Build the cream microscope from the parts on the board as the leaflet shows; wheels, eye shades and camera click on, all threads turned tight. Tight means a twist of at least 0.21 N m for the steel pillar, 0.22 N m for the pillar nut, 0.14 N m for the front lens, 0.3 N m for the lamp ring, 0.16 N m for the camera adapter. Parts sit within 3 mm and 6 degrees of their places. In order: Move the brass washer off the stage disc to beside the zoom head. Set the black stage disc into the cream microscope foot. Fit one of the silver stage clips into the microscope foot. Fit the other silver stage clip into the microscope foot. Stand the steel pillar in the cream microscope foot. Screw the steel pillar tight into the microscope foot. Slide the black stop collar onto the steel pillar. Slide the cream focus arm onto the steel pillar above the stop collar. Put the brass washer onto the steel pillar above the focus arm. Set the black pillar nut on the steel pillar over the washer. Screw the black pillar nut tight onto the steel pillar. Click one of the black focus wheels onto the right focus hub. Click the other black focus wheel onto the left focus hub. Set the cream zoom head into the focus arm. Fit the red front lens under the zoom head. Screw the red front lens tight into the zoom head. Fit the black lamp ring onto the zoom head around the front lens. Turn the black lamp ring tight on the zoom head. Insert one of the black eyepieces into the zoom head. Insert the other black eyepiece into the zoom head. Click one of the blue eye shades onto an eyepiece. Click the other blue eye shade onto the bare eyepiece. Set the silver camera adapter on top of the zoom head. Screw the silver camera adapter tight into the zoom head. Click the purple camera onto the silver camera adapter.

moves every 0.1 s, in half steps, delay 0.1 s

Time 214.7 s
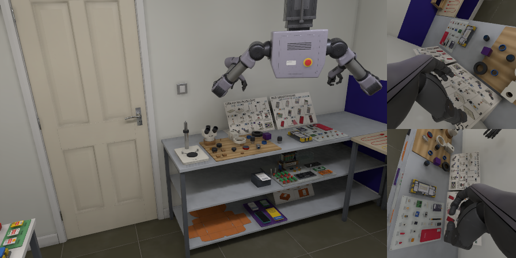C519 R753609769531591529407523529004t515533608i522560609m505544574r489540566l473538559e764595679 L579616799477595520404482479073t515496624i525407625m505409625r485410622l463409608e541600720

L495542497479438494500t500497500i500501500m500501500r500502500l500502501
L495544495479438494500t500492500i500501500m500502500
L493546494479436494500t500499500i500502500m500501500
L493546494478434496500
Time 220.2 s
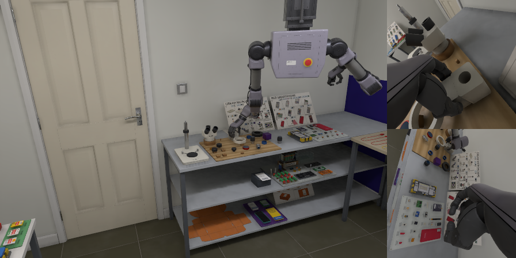C519 R753609769531591529407523529004t515533608i522560609m505544574r489540566l473538559e764595679 L571704783500600500595500530044t515481624i523422625m505421625r487424622l466426610e597619717

hold
Lt504459484i498525494m500515496l500502500
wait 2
L500500500
hold
L500496500
L500490500
L500476500
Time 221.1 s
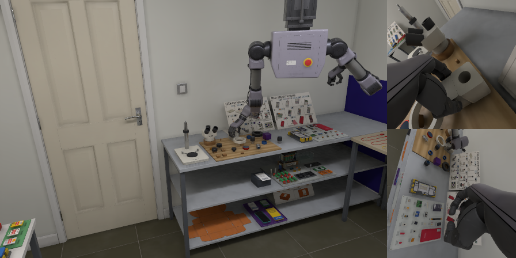C519 R753609768531591529407523529004t515533608i522560609m505544574r489540566l473538559e764595679 L571704783500600500595500530043t515480624i523422625m505421625r487424622l467428610e597619717

L500458502
L496444487
L491440464500502500500
L487446444
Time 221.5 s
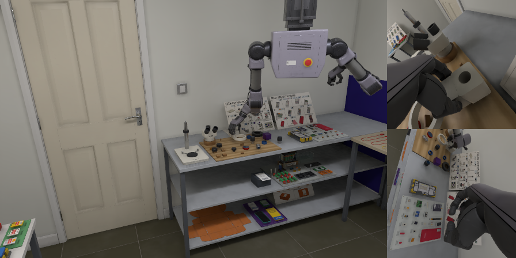C519 R753609769531591529407523529004t515533608i522560609m505544574r489540566l473538559e764595679 L571694781500600500595500530043t515480624i523422625m505421625r487424622l467428610e595621708

L484452436502502502500
L487458444
L489466453
L492476468t506459484r500507498
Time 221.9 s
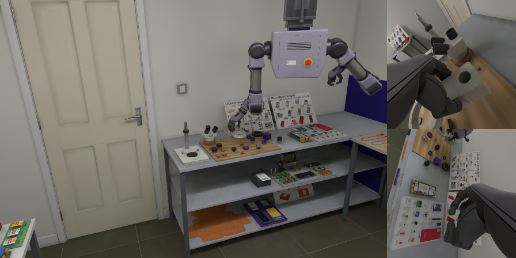C519 R753609768531591529407523529004t515533608i522560609m505544574r489540566l473538559e764595679 L568685767500600501596500529043t515480624i523422625m505421625r487424622l467428610e593622692

L494484478500500500500
L498490489
hold
hold
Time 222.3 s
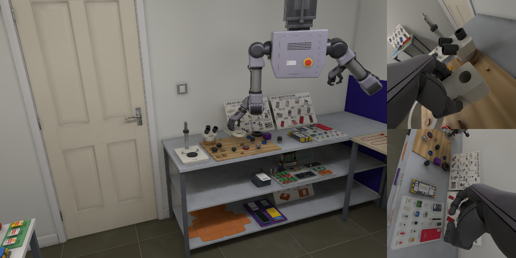C519 R753609768531591529407523529004t515533608i522560609m505544574r489540566l473538559e764595679 L568682763500600501596500529043t516480624i523422625m505422625r487425621l467428610e592622689

hold
L498496502
B499500501
B494500509
L500496500 B485498525
